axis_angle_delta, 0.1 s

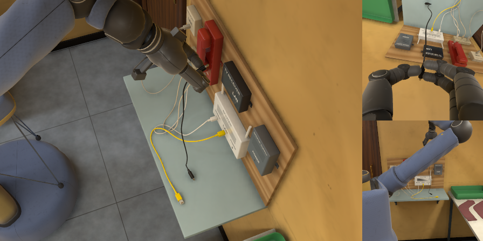R 370 -835 518, 51 -27 -82, 39 92 -6, 3, tips 0 -14 158, 15 11 159, -15 11 160. Base. Camera -101 -1177 1238, 41 34 -85, 64 -77 0

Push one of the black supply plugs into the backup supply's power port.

position: 0.2 0.0 1.0; rotation: 1.00 0.05 0.01 0.1; gripper: 0.0; thumb: 0.0 0.6 -0.3; index: 0.0 -0.4 -0.1; middle: 0.0 -0.5 -0.3
base: 0.0 0.0 0.0
